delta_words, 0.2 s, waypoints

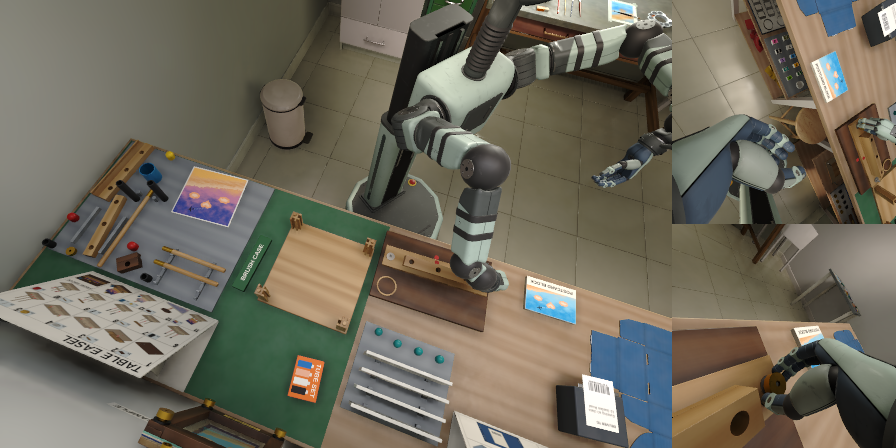R 466 916 235, 0 100 0, 99 0 15, 22, tips 12 20 105, 20 55 105, 5 56 106, -8 34 50. L 752 718 479, -93 27 -26, -34 -91 24, 20, tips 12 -23 105, 18 -55 105, 4 -55 105, -10 -56 102. Base. Camera 962, 3 91 42, 100 -3 0

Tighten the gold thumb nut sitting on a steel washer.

R near 1 cw 1 open 1t500499500i500501500m500501500r500500501 L left 1 near 1 close 1t500500500i500500500m500501500r500500500 B500499500
